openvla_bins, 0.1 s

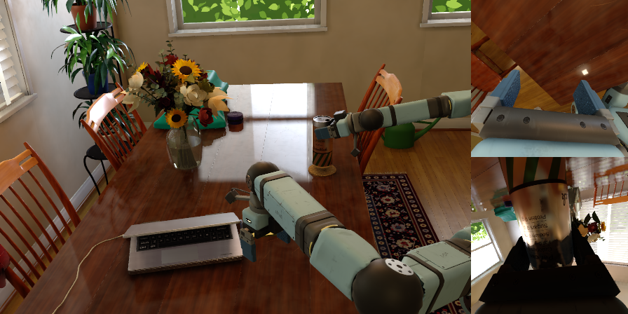R 304 -95 1744, -82 15 56, -46 42 -79, 69. L 72 202 1159, 6 90 43, 79 -31 53, 94. Camera 1606, -6 -90 -43

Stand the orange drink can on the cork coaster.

128 132 128 128 129 130 169 128 128 128 128 128 128 255
